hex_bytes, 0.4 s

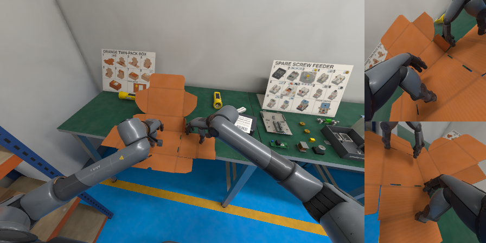R 63 516 445, -9 100 0, -69 -7 72, 64, tips 17 6 124, 27 87 125, 6 87 124, -16 87 121. L -123 485 419, -4 98 17, -25 16 -95, 76, tips 17 -1 124, 28 -92 125, 6 -94 125, -17 -93 121. Base. Head 9 43. Camera 1355, 0 68 73, 100 0 0

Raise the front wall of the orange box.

80080080080080080053B80080080080080080080080080080080080068675C862786809D5C4BB8027BA7FF8008288048008298007FE823800800800800800800
